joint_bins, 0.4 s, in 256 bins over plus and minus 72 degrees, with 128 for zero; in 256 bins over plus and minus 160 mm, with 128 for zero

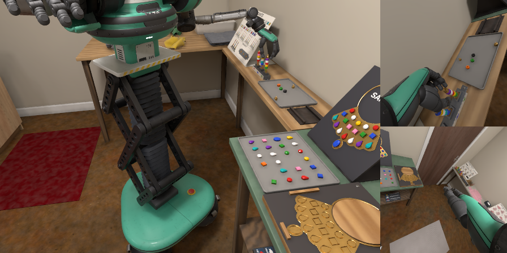R joints 66 111 -33 127 103 -76 25, 342 -377 1263, 0 0 -100, 100 0 0, 30, tips 55 104 74, 27 143 97, 5 153 102, -18 145 97, -40 123 85. L joints -47 27 67 100 73 -62 -31, 152 654 918, 0 -1 -100, -94 -33 1, 25, tips 15 -27 124, 21 -67 126, 4 -67 126, -13 -67 122, -27 -69 109. Torso joints 352. Base. Camera 799 -507 1334, -62 57 -55, 70 72 -4

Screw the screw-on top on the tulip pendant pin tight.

128 128 128 128 128 128 128 78 128 128 128 128 128 128 128 128 128 128 128 128 128 128 128 136 118 121 148 71 122 207 66 128 128 128 128 129 128 128 128 128 128 128 128 128 128 128 128 128 128 128
